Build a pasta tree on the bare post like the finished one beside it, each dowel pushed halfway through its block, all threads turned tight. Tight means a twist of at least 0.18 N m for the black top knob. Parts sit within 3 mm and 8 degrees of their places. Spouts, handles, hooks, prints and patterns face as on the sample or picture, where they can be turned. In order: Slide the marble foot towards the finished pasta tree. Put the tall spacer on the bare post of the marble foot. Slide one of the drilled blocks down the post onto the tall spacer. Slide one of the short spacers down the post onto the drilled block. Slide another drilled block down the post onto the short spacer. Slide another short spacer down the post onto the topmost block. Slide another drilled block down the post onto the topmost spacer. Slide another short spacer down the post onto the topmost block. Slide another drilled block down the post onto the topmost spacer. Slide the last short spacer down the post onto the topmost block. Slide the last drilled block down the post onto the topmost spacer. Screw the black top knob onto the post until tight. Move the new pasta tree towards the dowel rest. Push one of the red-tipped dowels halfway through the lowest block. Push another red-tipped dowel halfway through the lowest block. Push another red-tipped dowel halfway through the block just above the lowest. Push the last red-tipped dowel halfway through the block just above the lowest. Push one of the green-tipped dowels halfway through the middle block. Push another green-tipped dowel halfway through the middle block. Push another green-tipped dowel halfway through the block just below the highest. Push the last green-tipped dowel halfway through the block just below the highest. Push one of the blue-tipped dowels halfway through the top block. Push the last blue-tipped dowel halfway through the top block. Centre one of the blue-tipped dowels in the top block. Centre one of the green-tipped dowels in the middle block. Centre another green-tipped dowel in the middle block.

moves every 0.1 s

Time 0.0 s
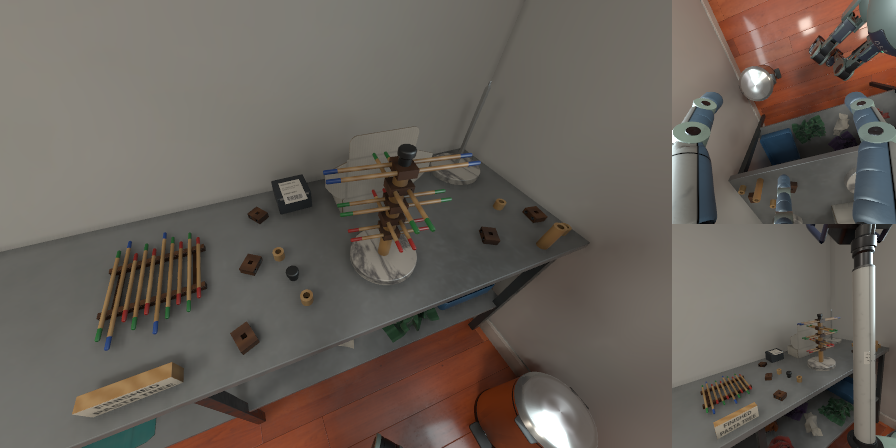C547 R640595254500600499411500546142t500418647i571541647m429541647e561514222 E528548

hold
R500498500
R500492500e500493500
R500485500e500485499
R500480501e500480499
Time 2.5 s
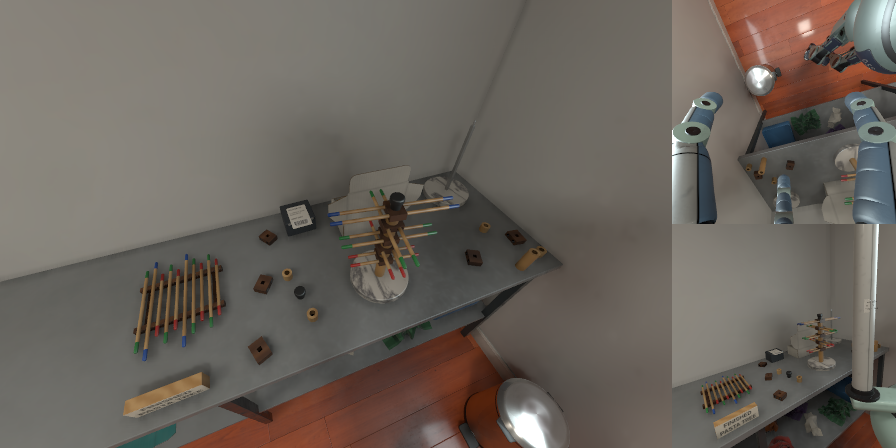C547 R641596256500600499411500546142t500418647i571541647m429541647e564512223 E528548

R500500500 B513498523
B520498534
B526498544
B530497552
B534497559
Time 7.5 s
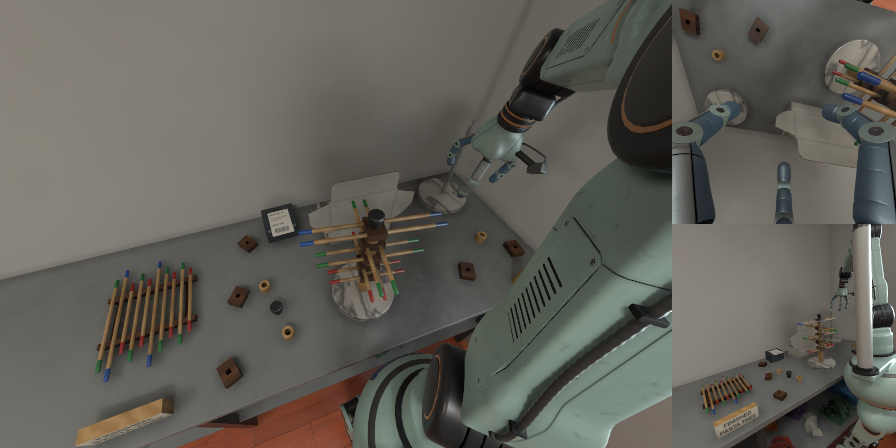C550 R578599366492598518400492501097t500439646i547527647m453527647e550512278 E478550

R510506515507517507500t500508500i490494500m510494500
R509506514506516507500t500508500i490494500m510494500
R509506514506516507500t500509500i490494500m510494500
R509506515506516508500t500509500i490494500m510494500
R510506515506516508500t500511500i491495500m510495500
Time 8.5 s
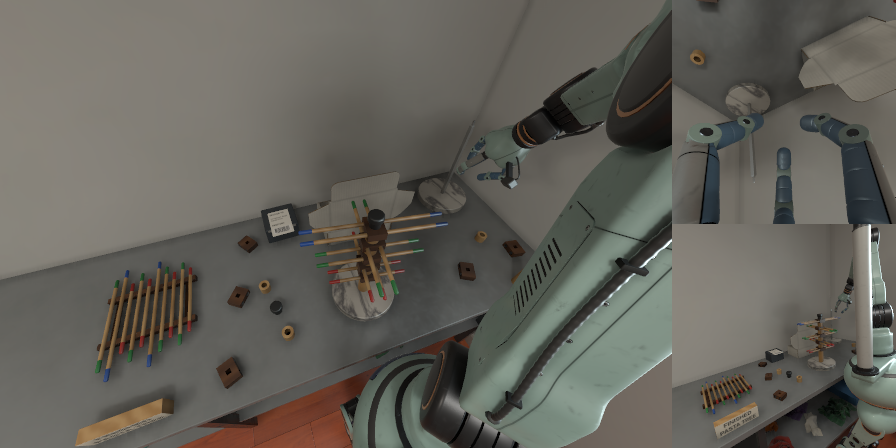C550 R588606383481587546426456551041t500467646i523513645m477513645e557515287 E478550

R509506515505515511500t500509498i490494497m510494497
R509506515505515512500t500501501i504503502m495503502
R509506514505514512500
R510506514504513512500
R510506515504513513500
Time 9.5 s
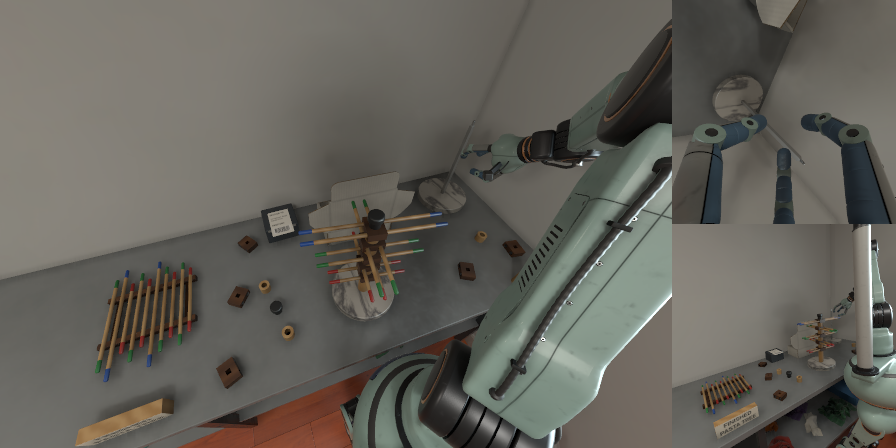C550 R598612400472566569488426566046t500469647i527515647m473516647e570523299 E478550

R509506514504511515500
R510506514504510515500
R510507515503510516500
R509507515503510516500
R509507515503509517500
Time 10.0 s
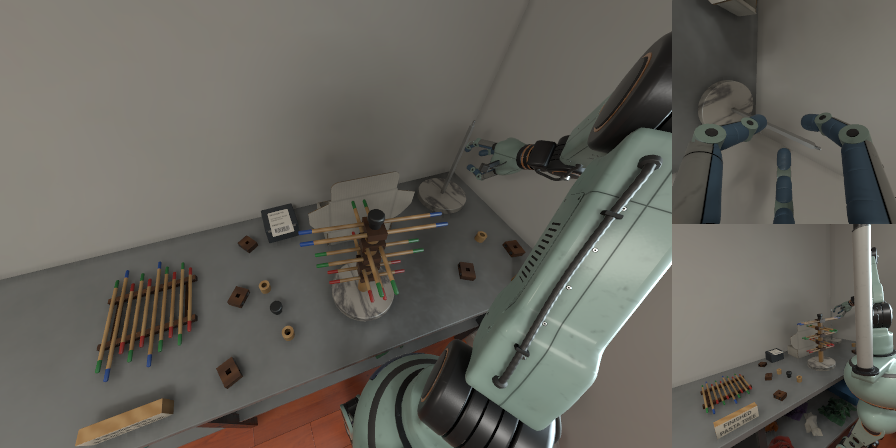C550 R603615409468553578523424561046t500469647i527515647m473516647e577529305 E478550

R509507515503509517500
R510506515503509517500
R510506514503508517500
R510507515503507517500
R509507515503507518500
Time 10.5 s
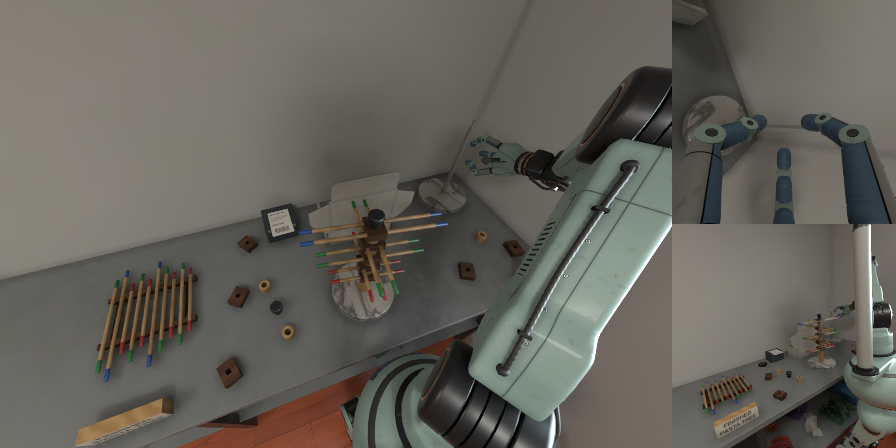C550 R608619417465539585555435552046t500469647i527515647m473516647e584538313 E478550

R509507515502506518500
R509507515502506518500
R510507515503505518500
R509506515503505518500
R509507515502505519500
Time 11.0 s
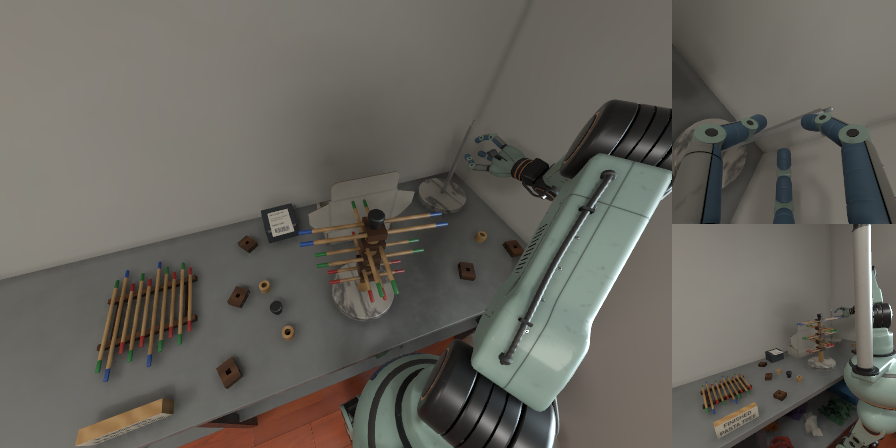C550 R613622426464523590579457543046t500469647i527515647m473516647e591549319 E478550

R509507515502504519500
R509507515502503519500
R509507515502502518500
R509507515502502518500
R509506515502502518500
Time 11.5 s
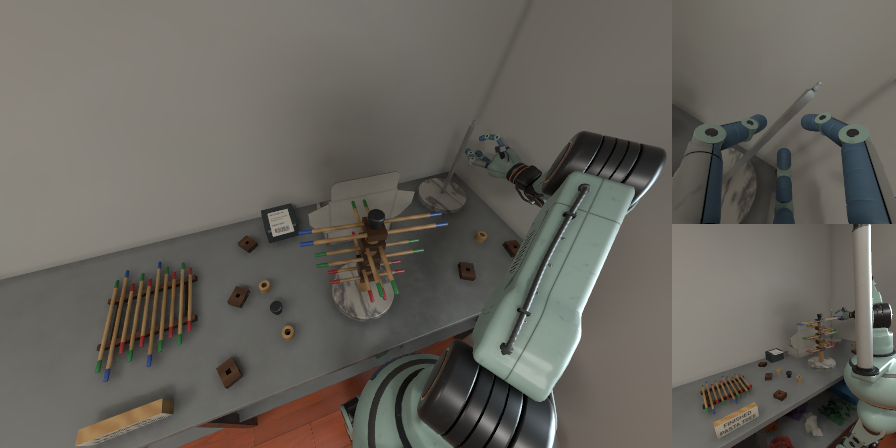C550 R618625434462508592591486539046t500469647i527515647m473516647e596563325 E478550

R508505512502501516500
R506504509502501512500
R503502505501501507500
R501501502
hold
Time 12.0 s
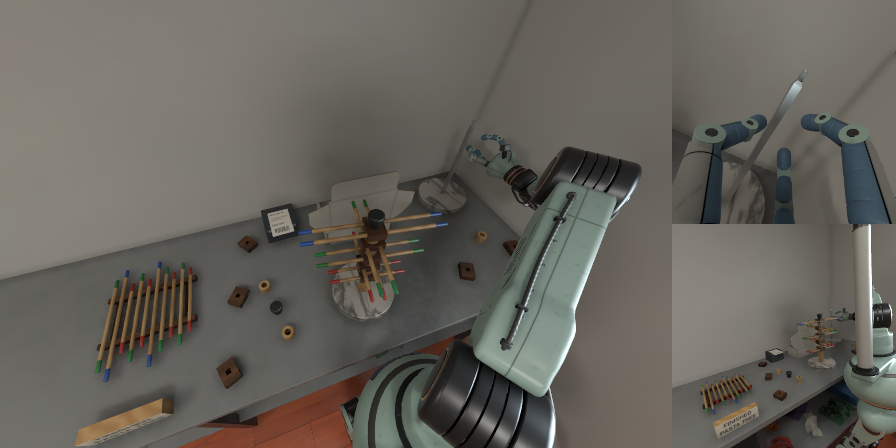C550 R620626438463500593593500537046t500469647i527515647m473516647e599572328 E478550

hold
hold
hold
hold
R497500507501499501500
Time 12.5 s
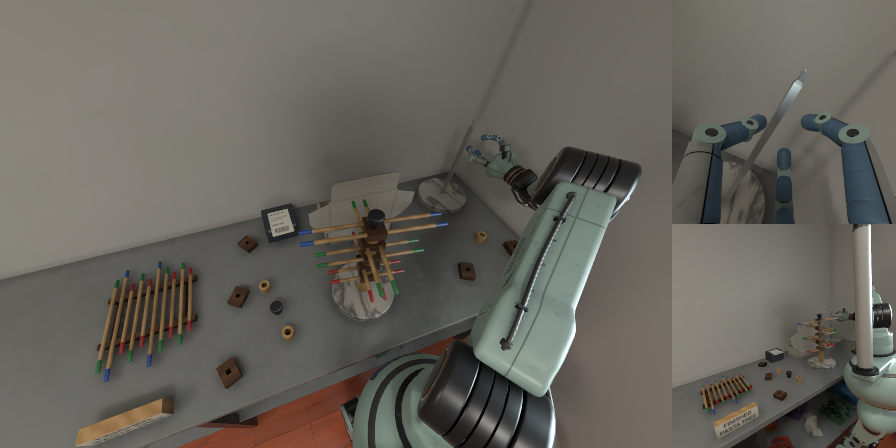C550 R620626438463500593593500537046t500469647i527515647m473516647e599572328 E478550

R493500514
R491500517500499500500
R491500517500499500500
R493500515
R495500513
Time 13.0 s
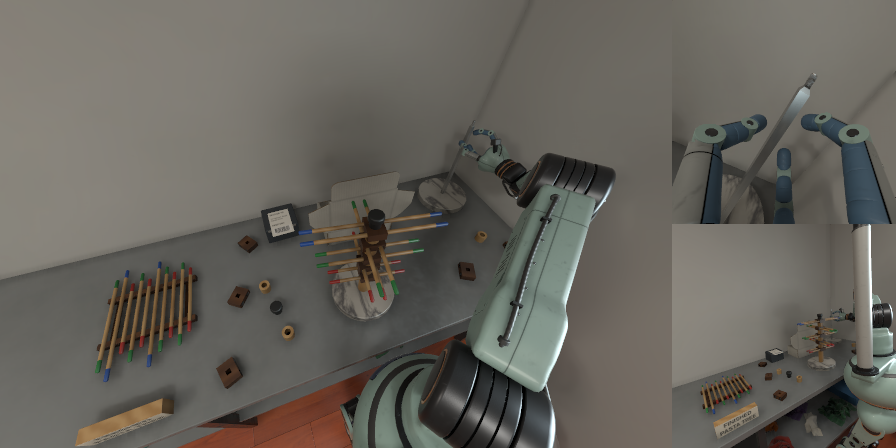C550 R616626447461499592592500539046t500469647i527515647m473516647e597577332 E478550

R497500508
hold
R500499500
Rt500505500i495497500m505497500
hold
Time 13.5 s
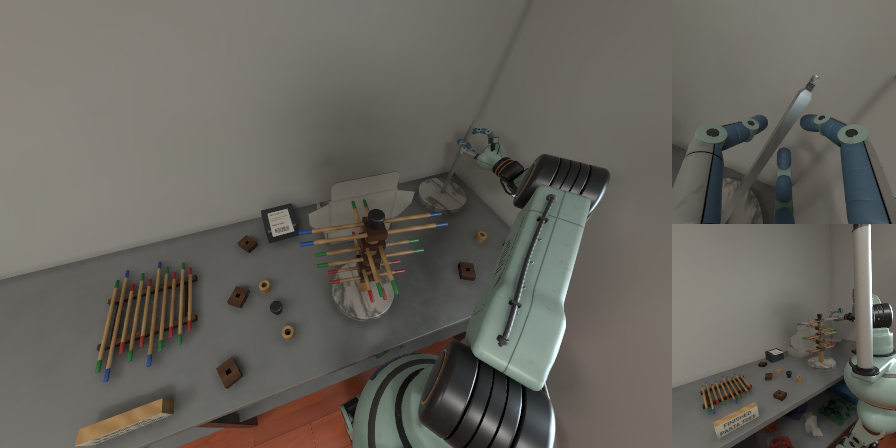C550 R615626448461499592592500539041t500472647i525514647m475514647e596578333 E478550

Rt500505500i495497500m505497500
Rt500505500i495497500m505497500
Rt500505500i495497500m505497500
Rt500505500i495497500m505497500
Rt500505500i495497500m505497500
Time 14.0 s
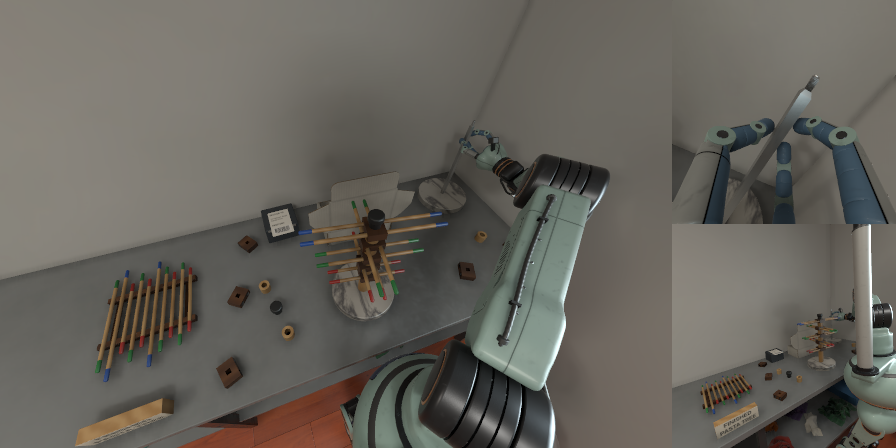C550 R615626448461499592592500539024t500480647i517510647m483510647e596578333 E478550

Rt500505500i495497500m505497500
Rt500505500i495497500m505497500
Rt500499500i495497500m505497500
Rt500499499i495497499m505497499
Ri499499499m506496499
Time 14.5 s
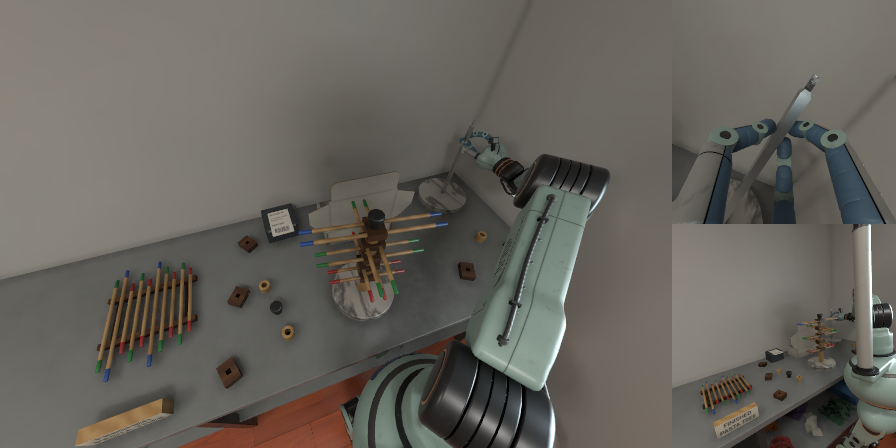C550 R615626448461499592592500539014t500480647i511507647m489507647e596578332 E478550

Rm506496499
hold
Ri501500500m505496499
Rt500511495i487492492m514491490
Rt500522489i474485481m526484478
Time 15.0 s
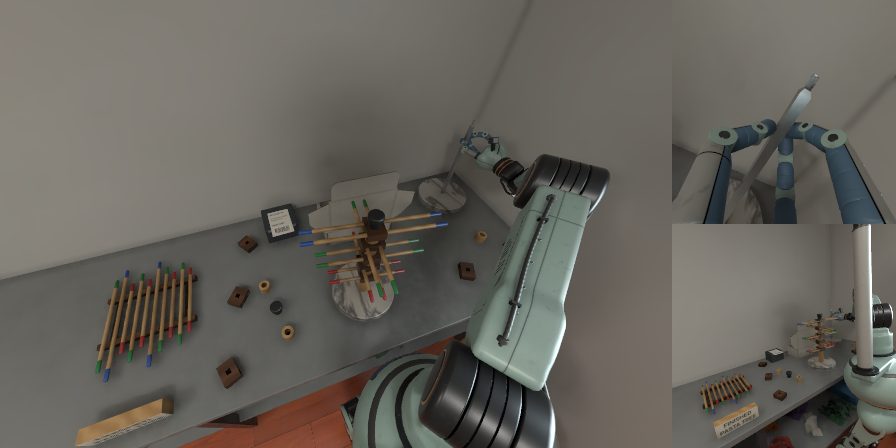C550 R615626448461499592592500539007t500482646i508505645m496505646e596578332 E478550

Rt500529482i467481471m531479467
Rm529480470
Rm530480469
hold
hold
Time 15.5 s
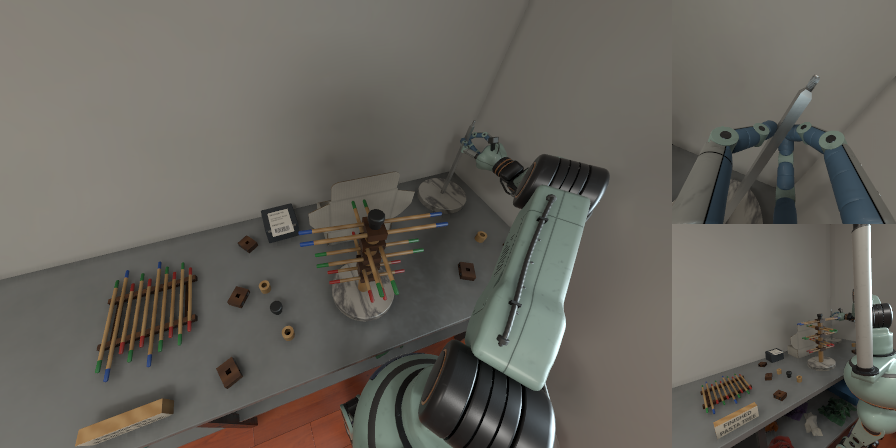C550 R615626448461499592592500539004t500483645i506505644m497505645e596578332 E478550

R500497499
R500494499
R500492499
R500489499
R500487499
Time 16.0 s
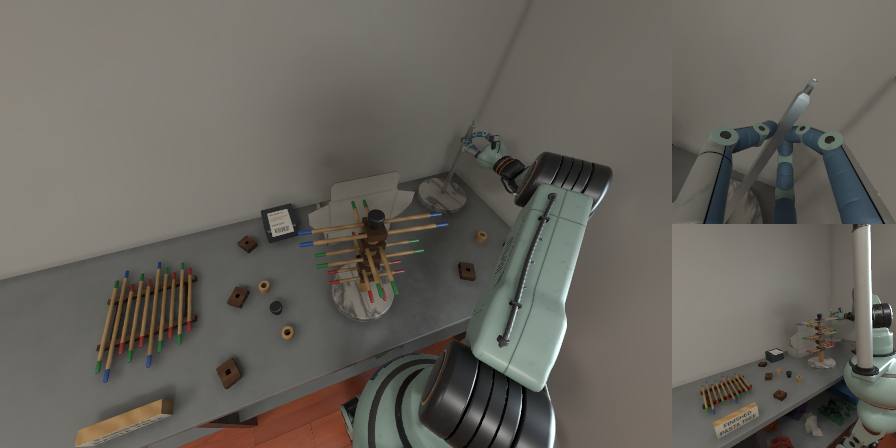C550 R615625448461500592592501539004t500483645i504505643m494505646e595577332 E478550

R500487498
R500489498i474482474
R500492499
hold
Rm534480467
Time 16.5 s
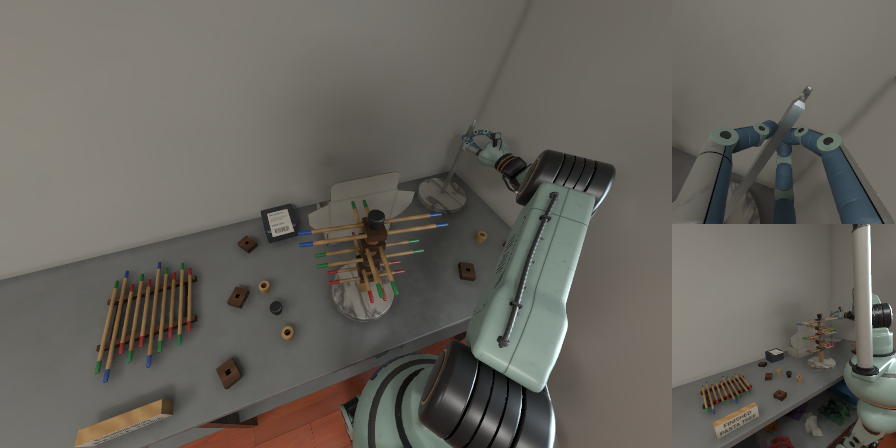C550 R615623448461500592592500539004t500483645i502505643m493504646e595575331 E478550

hold
hold
hold
R500496498t500521488i481486482m528484477
Rt500508497i493495495m510494494
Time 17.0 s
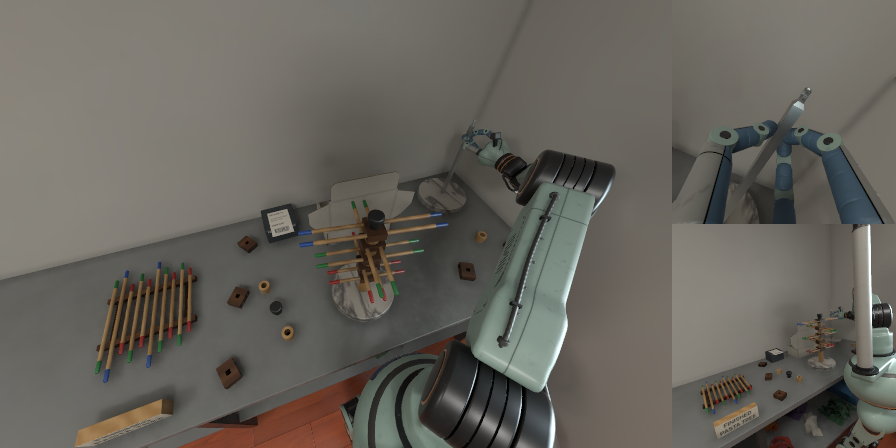C550 R615623448461500592592500539005t500483645i502505643m492504646e595575331 E478550

Rt500499500i501500500m499500500
Rt500498500i503502500m498502500
Rt500496499i504502500m497502499
Rt500485500i520509502m483510499
Rt500484500i520508503
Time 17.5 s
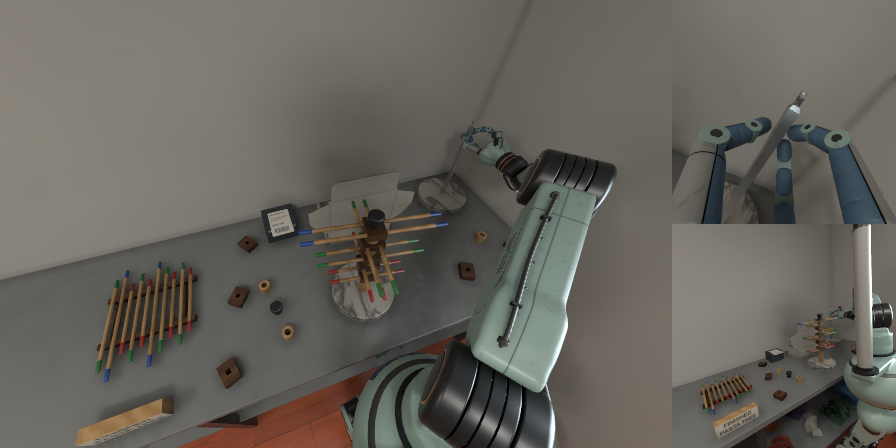C550 R615621448461499592592500539028t500471646i513510644m482511646e595575332 E478550

Rt500493501m488507500
Rt500502500i508503501
Ri504501501
Rt500503500
hold
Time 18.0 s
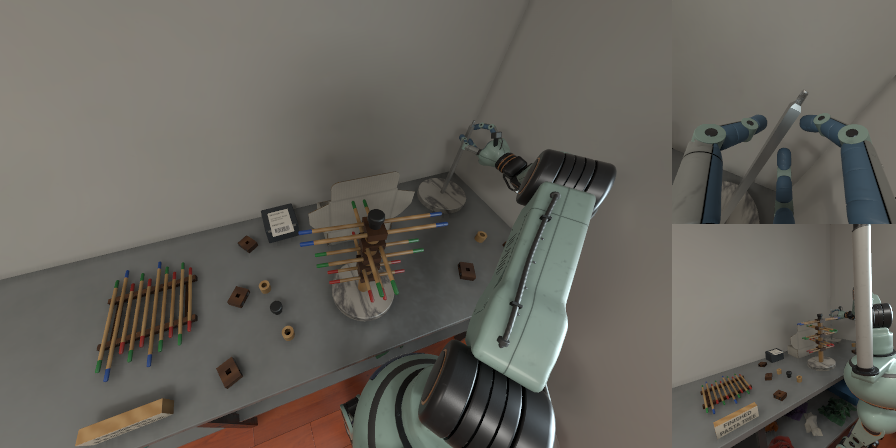C550 R615622448461499592592500539044t500470646i525515646m474515646e595575332 E478550

hold
hold
R500510500497500499500
R500521500494500497500
R499532500490500495500
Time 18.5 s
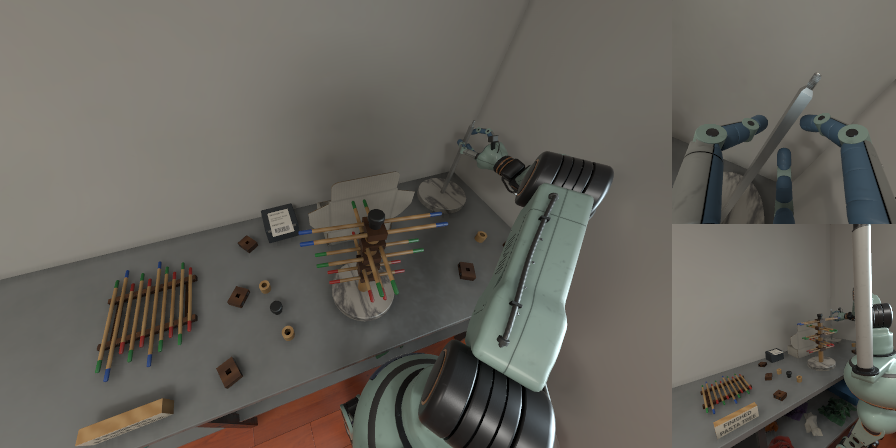C550 R615628448461506592592500539043t500470646i526515646m474515646e596576332 E478550

R499540501487500494500
R499545501486500494500
R500547501485500494500
R500545501485500494500
R499545501485500494500
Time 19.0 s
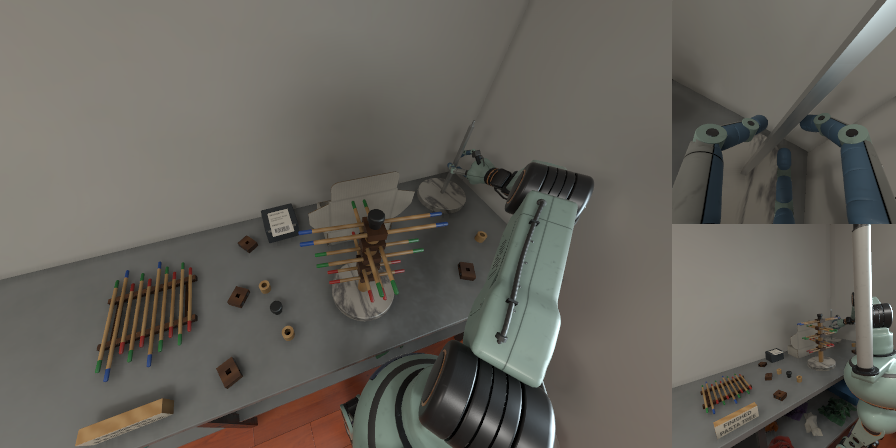C550 R615654448463534586592500539043t500470646i526514646m474515646e595584334 E478550

R499546501485500494500
R499545501486500494500
R500538501489500495500
R500531501492500497500
R499524500
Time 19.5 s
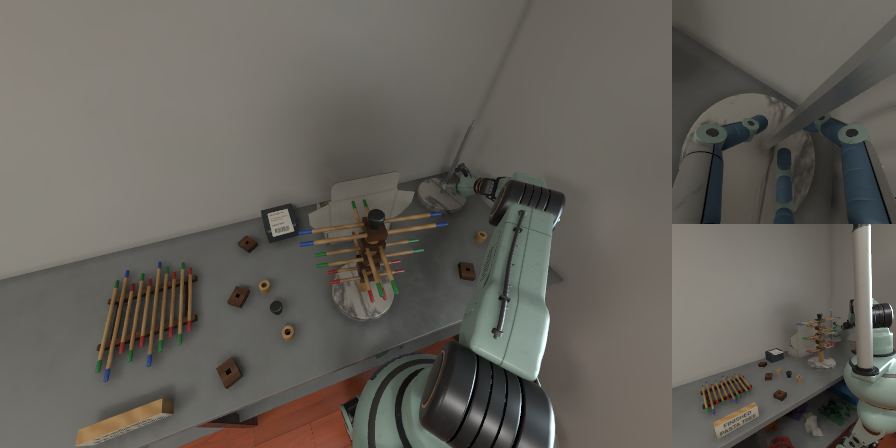C550 R615675448466554577592500540043t500470646i526514646m474515646e594596337 E478550

R499518500
R500510500
R500505500
hold
hold
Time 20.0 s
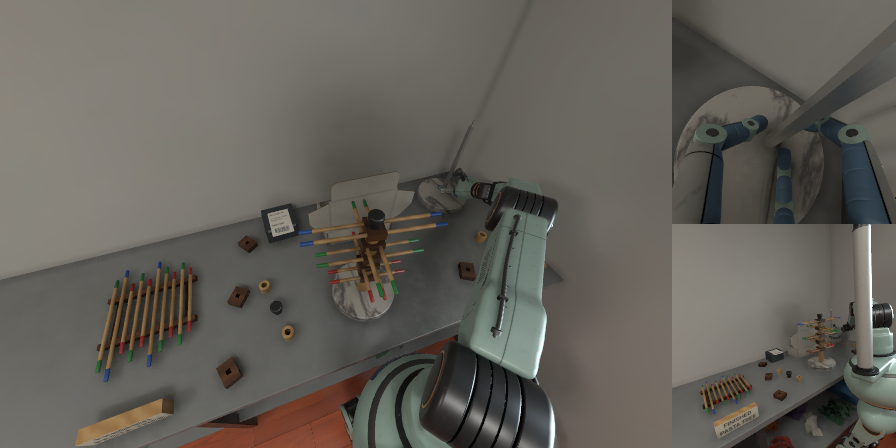C550 R615679448467554577592500540043t500470646i526514646m474515646e594601338 E478550

hold
hold
hold
Rt500504500i496498500m504498500
hold
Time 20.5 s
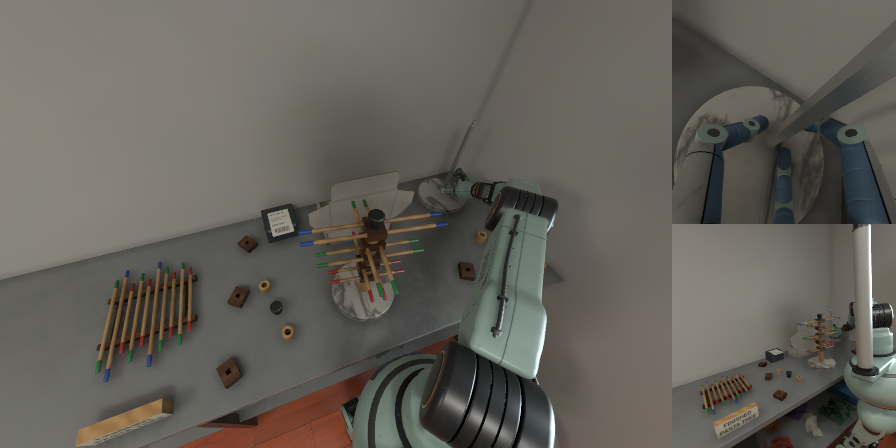C550 R615679448467554577592500540040t500472646i524514646m476514646e594601338 E478550

Rt500504500i496498500m504498500
Rt500504500i496498500m504497500
Rt500504500i496498500
Rt500504500i496498500m504497500
Rt500504500i496498500m504498500
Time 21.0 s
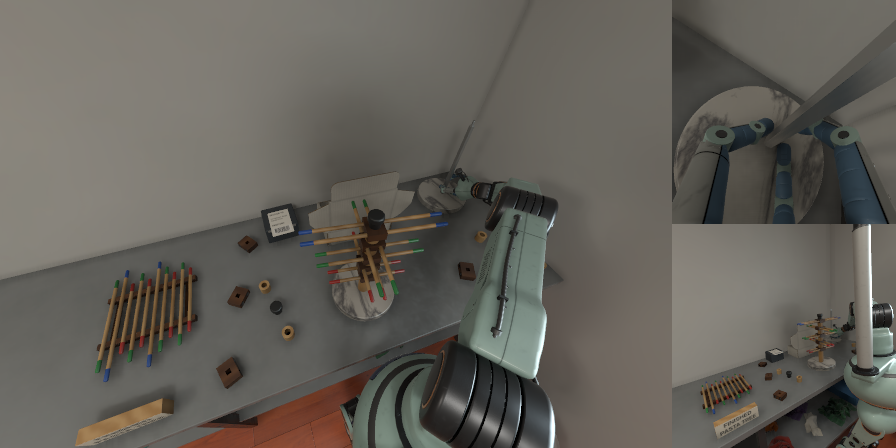C550 R615679448467554577592500540027t500479646i518511646m481511646e594601338 E478550

Rt500504500i496498500m504498500
Rt500504500i496498500m504498500
Rt500504500i496497500m504498500
Rt500499500i496497500m504498500
Ri496497500m504498500
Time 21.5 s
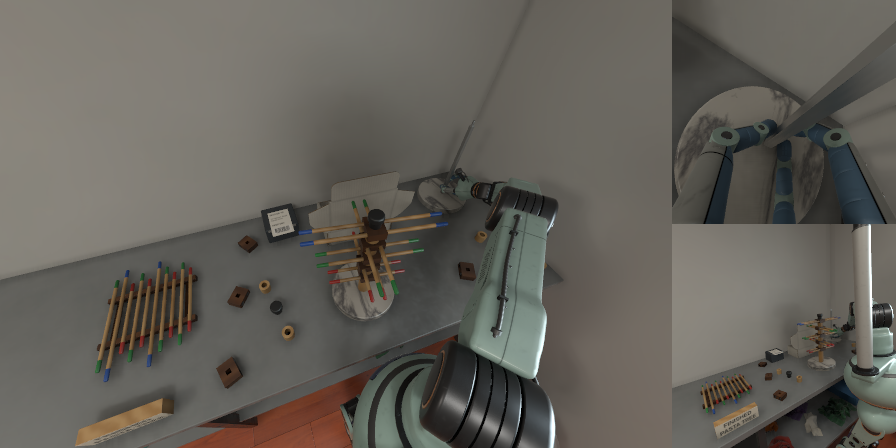C550 R615679448467554577592500540017t500481647i513507647m487508647e594601338 E478550

Ri496498500m504497500
Ri495497500m504497500
Rt500501500i498499499m501499499
Rt500512495i486492491m514492491
Rt500523488i474485478m526484479
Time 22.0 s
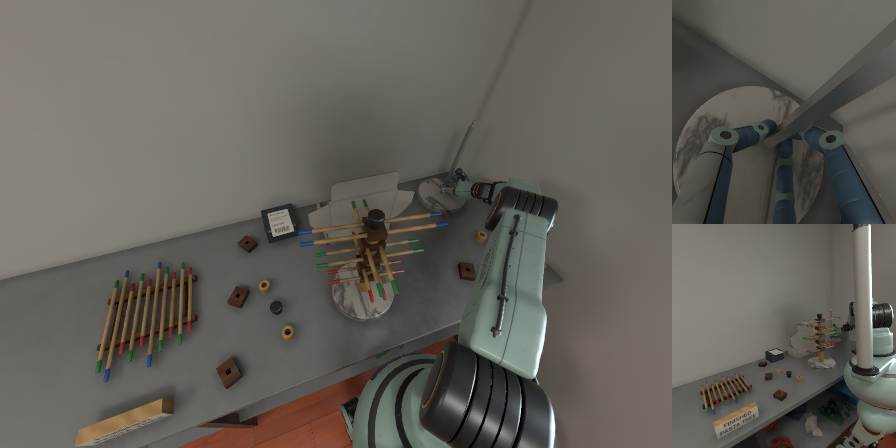C550 R615679448467554577592500540007t500483646i506506645m494506644e594601338 E478550

Rt500529482i468480469m531481471
Ri472480472m527481474
Ri471481472m528481473
hold
hold
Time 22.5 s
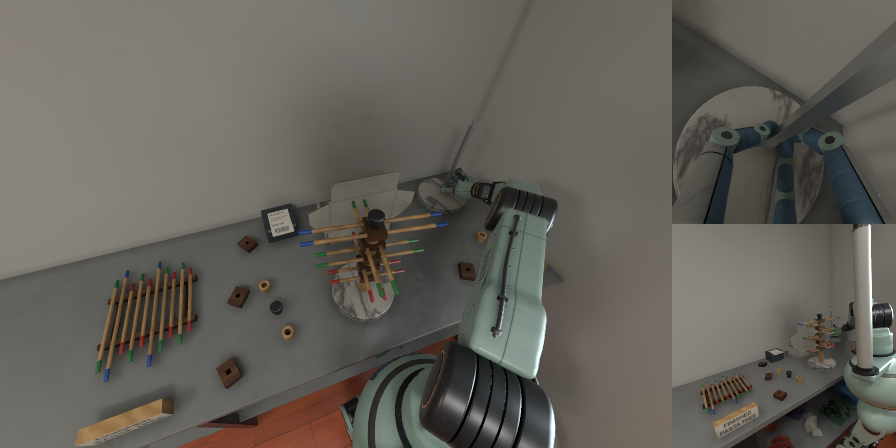C550 R615679449467554577592500540005t500484645i505506644m495506644e594601338 E478550

R500497497
R499495495
R497495490
R496495485500500500500
R495495482i471479471
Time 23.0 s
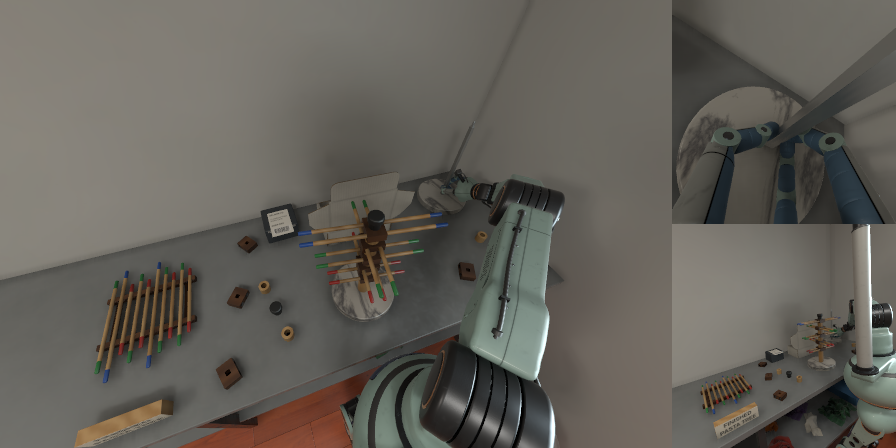C550 R613679445467554577592500539005t500486645i505508645m495508644e594596337 E478550

R494495481m529479472
R494496482
R495496483
R496496487
Rm529478471
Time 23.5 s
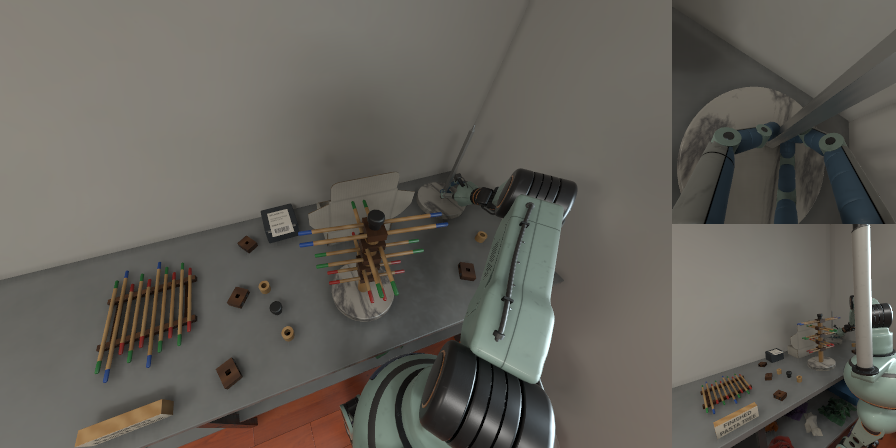C550 R611679440467554577592500539006t500486645i505508645m495508645e594589336 E478550

hold
hold
R498496491500500500500
R495496485t500525483
R492496476
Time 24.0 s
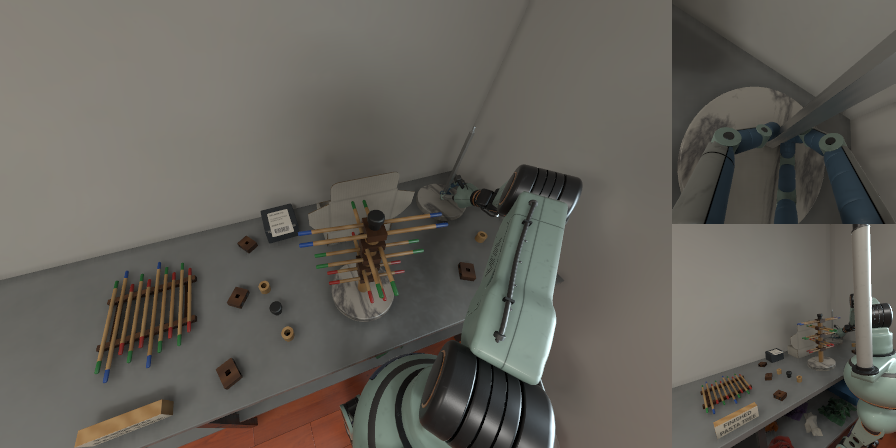C550 R610679436467554577592500539006t500487644i505509645m495509645e593586335 E478550

R489496467t500525484
R487497463i470477470
R486497462
R485497461i470476469
R486497461
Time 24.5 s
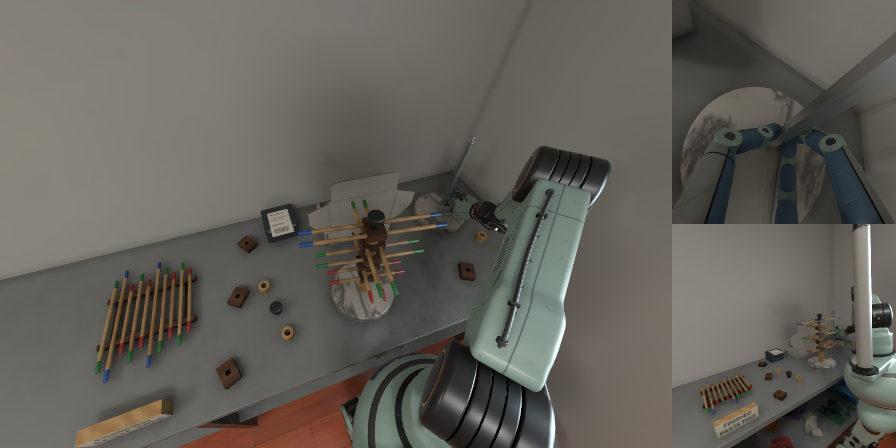C550 R604679420468554578592500539007t500488644i505510646m495510645e593574332 E478550

R486497461m529476470
R486497461499499500500
R486497462
R486498462
R486498463
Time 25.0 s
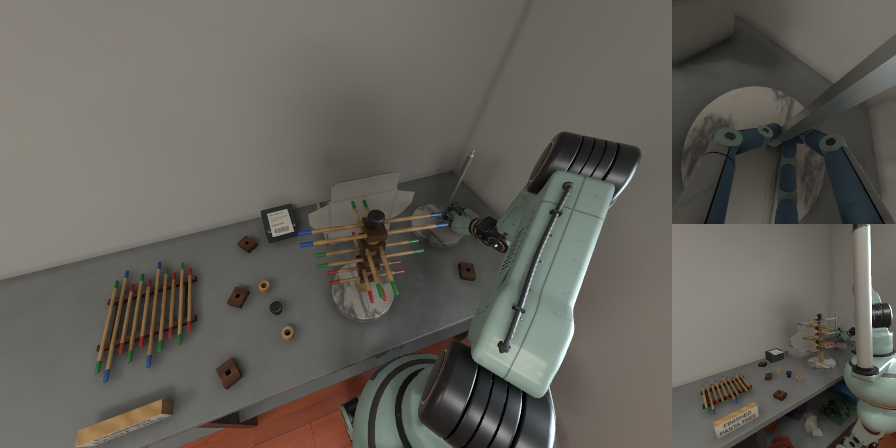C550 R598678403468554577592500539007t500489644i505510646m495510645e593565328 E478550

R487498465
R488498469
R490498474
R491498477
R493498480
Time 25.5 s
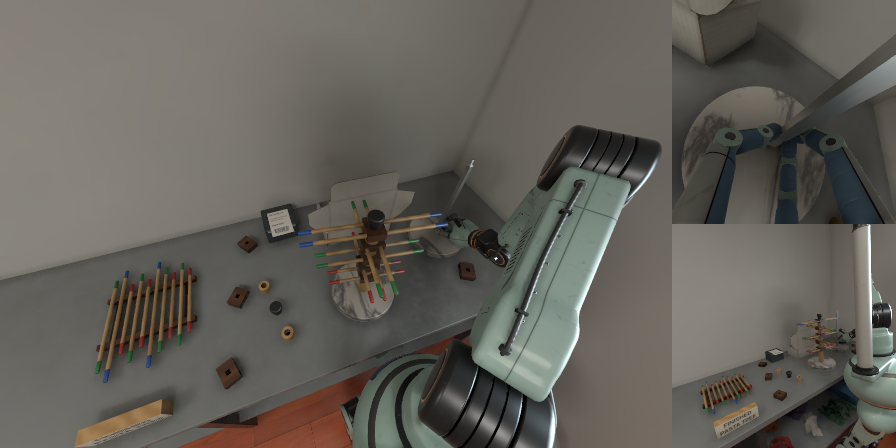C550 R593678392467554577592500539006t500488644i505510646m495510645e593561325 E478550

R495499487
R498501492
hold
hold
hold
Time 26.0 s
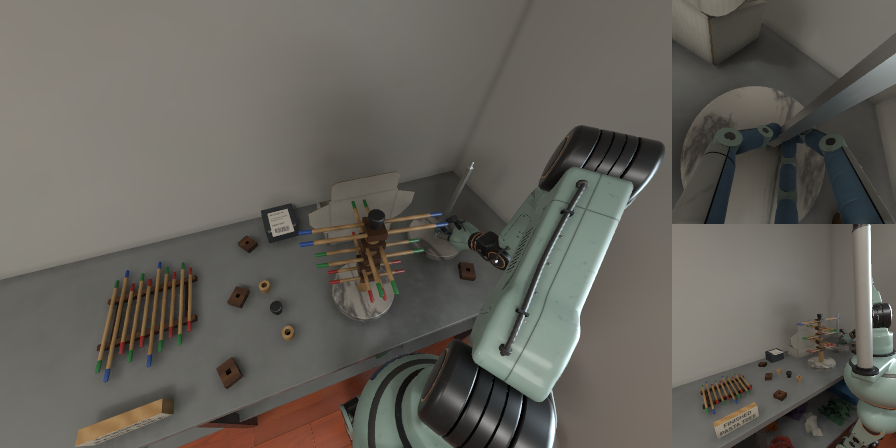C550 R593679391467554577592500539006t500488644i505510646m495510645e594561325 E478550

R499500497
R500500500500500500500t500524484
R500500500
hold
hold
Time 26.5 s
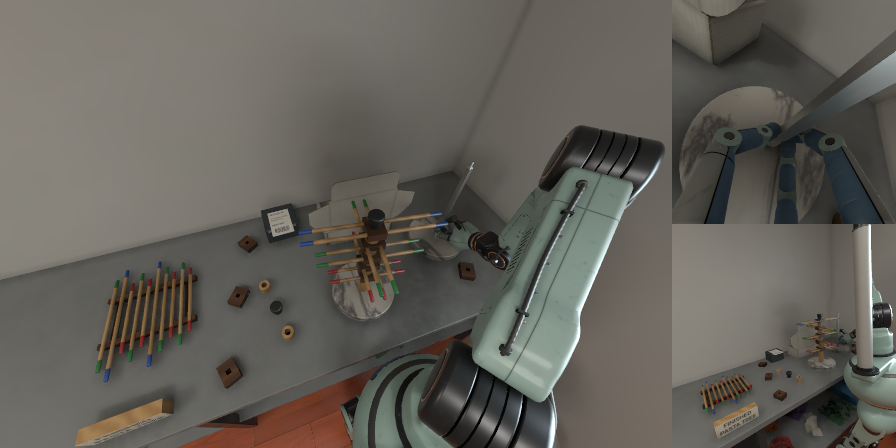C550 R593679391467554577592500539006t500487644i505509646m495509645e594561326 E478550

Rt500521487i473480475m526481476
Rt500509495i487490491m512491492
Rt500499500i501500500m499500500
Rt500498500i503501500m497501500
Rt500496500i505502500m495502500
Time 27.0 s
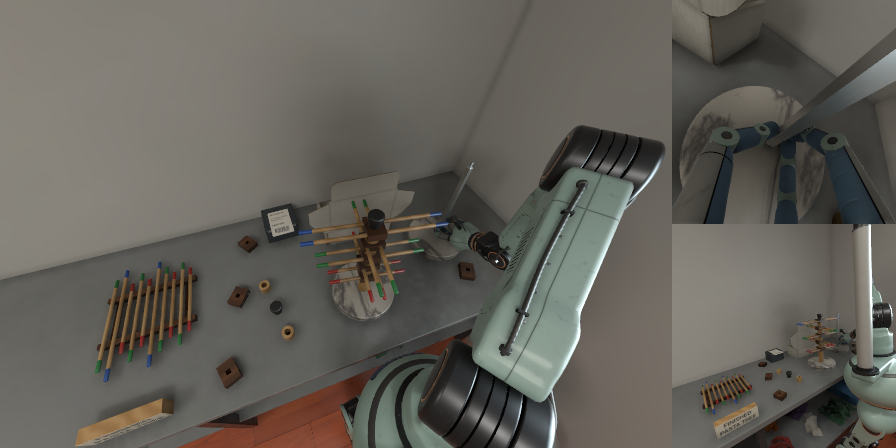C550 R593678391467554577592500539011t500484645i507511646m493510646e594561326 E478550

Rt500485501i518507500m483506500
Rt500480501i523508499m477508500
Rt500488501i518505500m483505501
Rt500497501i508501501m492502501
Ri501499501
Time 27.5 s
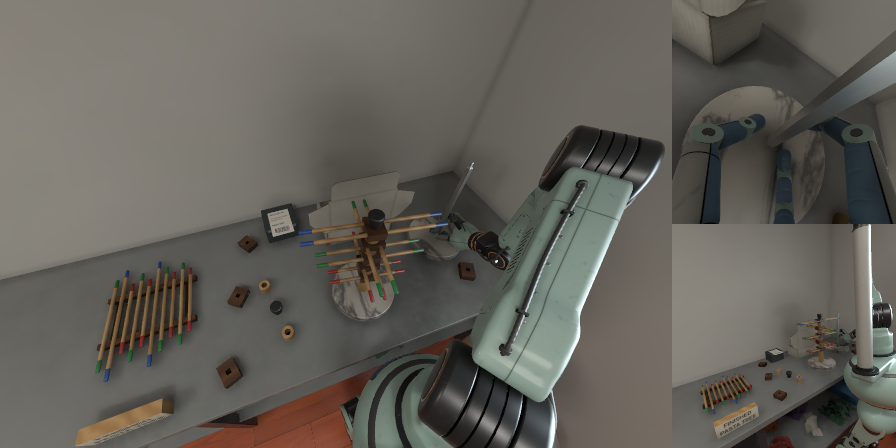C550 R593679391467554577592500539049t500468646i529517646m472517646e594561326 E478550

Rm501499500
Rm501499500
hold
hold
R504497492
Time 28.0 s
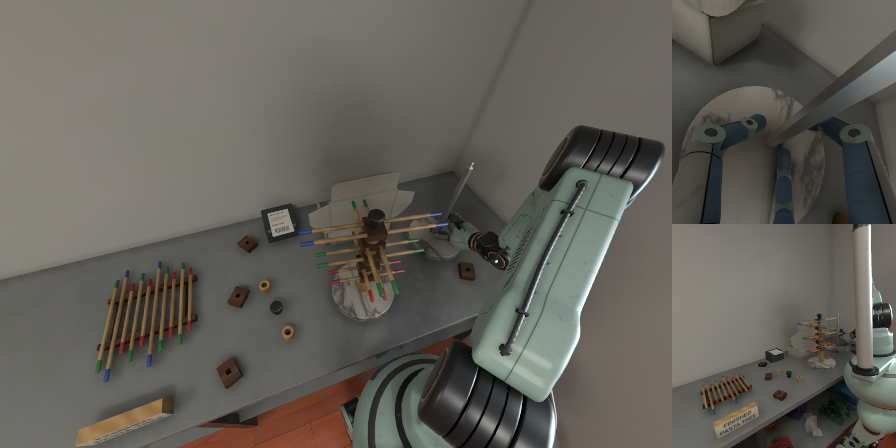C550 R593678391467554577592500539047t500469647i528516647m473516646e594561326 E478550

R507493483
R510487475
R511484472500500499500
R513483472499498495500
R514483473498496490500
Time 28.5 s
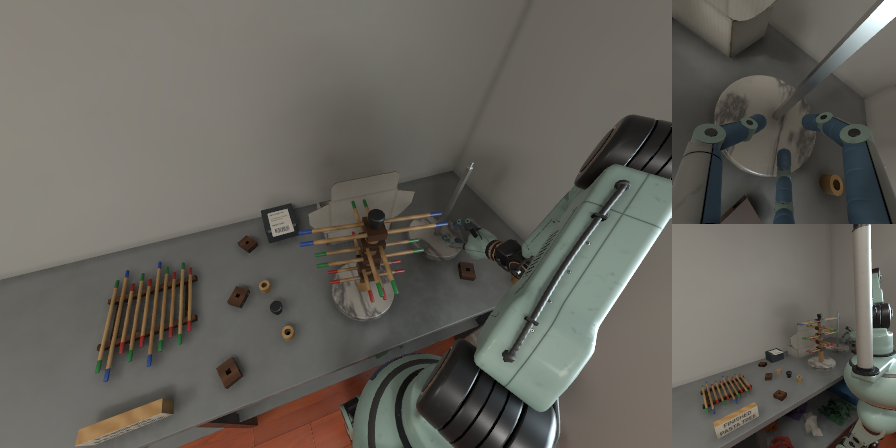C550 R599671377469557576591495541047t500469647i528516647m473516646e598553317 E478550

R517485475497495487500
R521487477496494485500
R525489478496493484500
R528490478496493484500
R529493480496493484500
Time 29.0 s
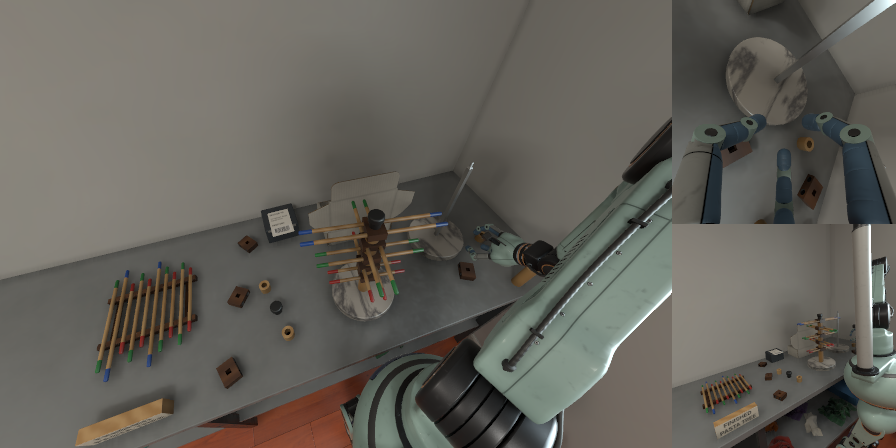C550 R612665364478569569581473552047t500469647i528516647m473516646e597542306 E478550

R529494482495493484500
R528495484495493485500
R527496485495493485500
R525498486495492485500
R525498487494492485500
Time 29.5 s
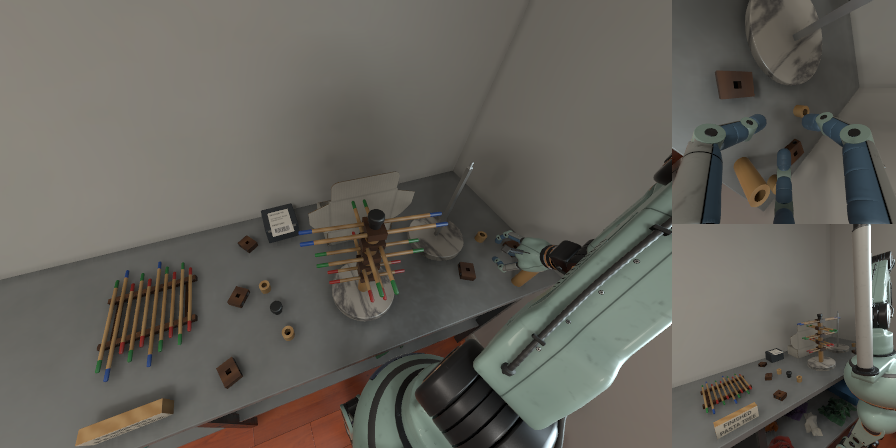C550 R628663355490579561562457566047t500469647i528516647m473516646e597537299 E478550

R526498488494492486500
R526498488494491486500
R526498488493491486500
R526497489493492486500
R526497490493491486500
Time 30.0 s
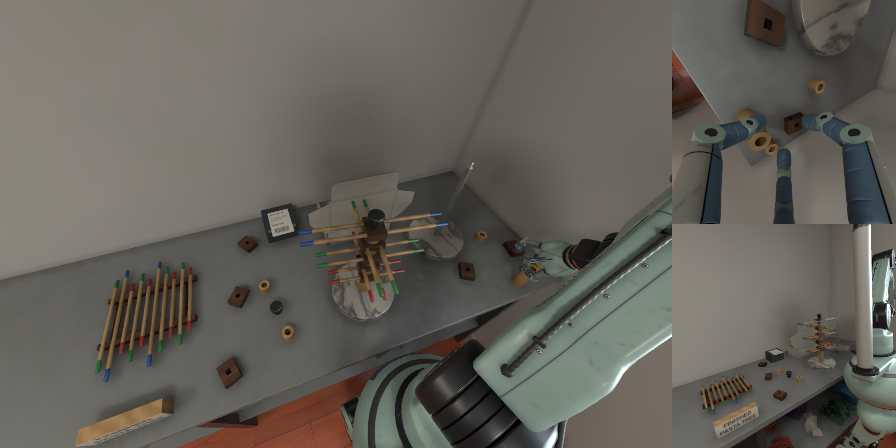C550 R642662349503586551537452579047t500469647i528516647m473516646e598535296 E478550

R525498490493491487500
R520498492494493490500
R514498495495495493500
R508499497497497495500
R503500499
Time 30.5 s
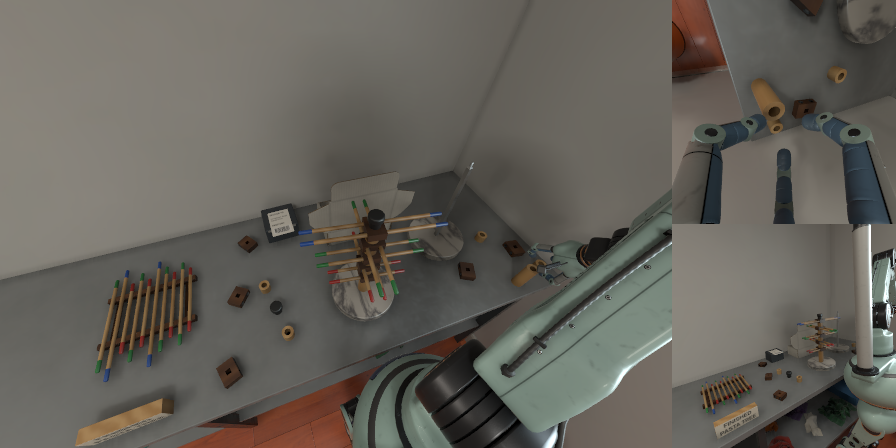C550 R651661345511589544521455587047t500469647i528516647m473516646e598535295 E478550

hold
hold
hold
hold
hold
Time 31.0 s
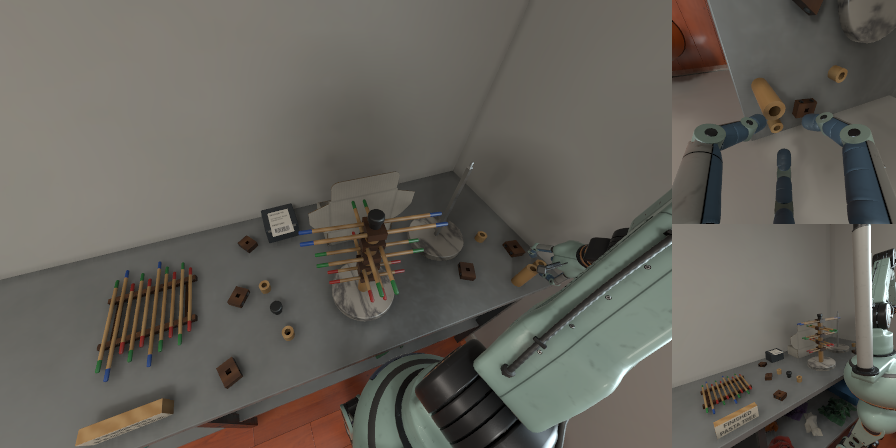C550 R651661345511589544522455586047t500469647i528516647m473516646e598535295 E478550

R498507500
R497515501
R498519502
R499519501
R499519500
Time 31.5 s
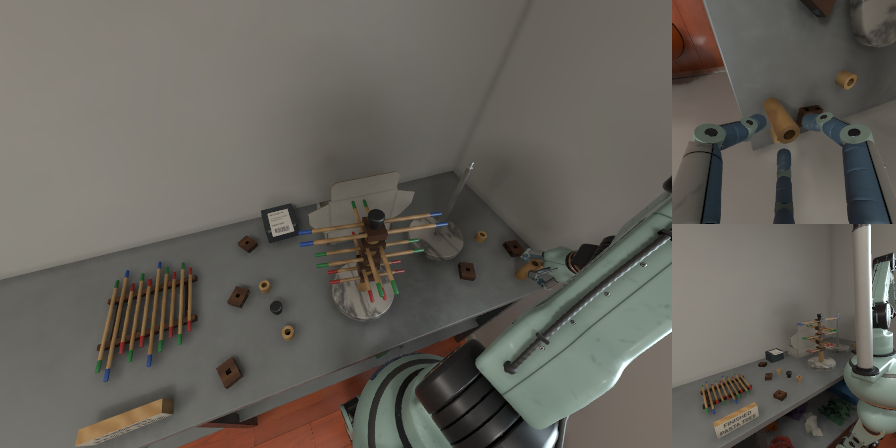C550 R650670346511589544522455586047t500469647i528516647m473516646e601539298 E478550

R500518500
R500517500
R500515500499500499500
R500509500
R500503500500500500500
